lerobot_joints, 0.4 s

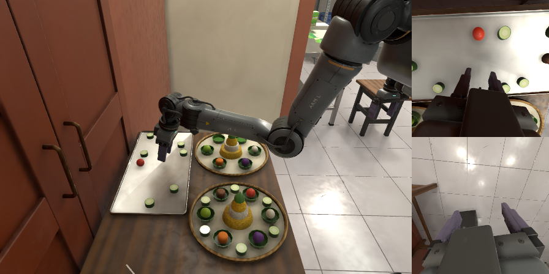R joints 0 0 16 100 -1 -100 -14, 418 -349 851, 0 0 -100, 0 -100 0, 94. L joints 6 12 54 86 -9 -87 16, 330 668 868, 10 19 -98, 88 -47 0, 42. Torso joints 524. Base. Camera -469 709 1462, 81 -20 -55, -24 -97 0
{"right_j1.pos": -0.1, "right_j2.pos": -0.3, "right_j3.pos": 15.7, "right_j4.pos": 100.1, "right_j5.pos": -1.5, "right_j6.pos": -99.9, "right_j7.pos": -14.2, "right_grip.pos": 100, "left_j1.pos": 6.0, "left_j2.pos": 11.8, "left_j3.pos": 54.3, "left_j4.pos": 86.3, "left_j5.pos": -9.0, "left_j6.pos": -86.8, "left_j7.pos": 16.1, "left_grip.pos": 45, "t1.pos": 524.5, "forward.pos": 0.0, "left.pos": 0.0, "turn_left.pos": 0.0}

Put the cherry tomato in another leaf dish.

{"right_j1.pos": -0.1, "right_j2.pos": -0.3, "right_j3.pos": 15.7, "right_j4.pos": 100.1, "right_j5.pos": -1.5, "right_j6.pos": -99.9, "right_j7.pos": -14.2, "right_grip.pos": 100, "left_j1.pos": 13.0, "left_j2.pos": 23.6, "left_j3.pos": 55.0, "left_j4.pos": 66.3, "left_j5.pos": -10.8, "left_j6.pos": -78.7, "left_j7.pos": 11.4, "left_grip.pos": 45, "t1.pos": 524.5, "forward.pos": 0.0, "left.pos": -0.1, "turn_left.pos": 0.0}
